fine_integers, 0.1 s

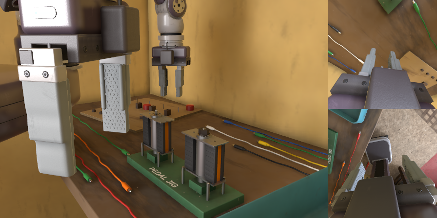R 331 -113 211, 0 0 -100, 0 -100 0, 94. L 265 418 147, 1 -1 -100, -100 4 -1, 33. Base. Camera 470 -338 304, -28 93 -25, 96 29 -1
33112,-11273,21087,31416,3,-31,9400,26477,41829,14750,21787,-22623,255,3332,0,0,0

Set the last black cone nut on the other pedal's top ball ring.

33096,-11257,21092,31409,2,-32,9400,23006,46063,14056,23149,-21271,69,3332,1,-5,-4
